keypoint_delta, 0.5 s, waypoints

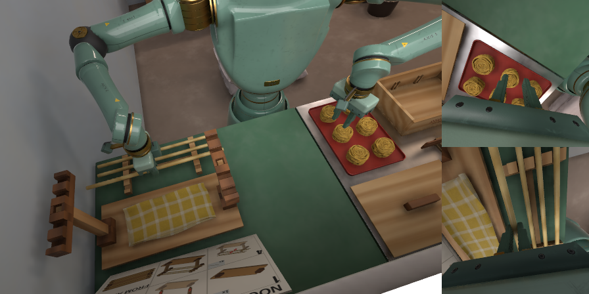R -261 645 339, -1 100 -1, -27 0 96, 11. L 318 614 466, -1 100 -2, -55 1 84, 30. Base. Camera 731, -7 84 53, 100 9 0

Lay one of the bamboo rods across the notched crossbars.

R504313485498500511504500491 L500500500 B500500500
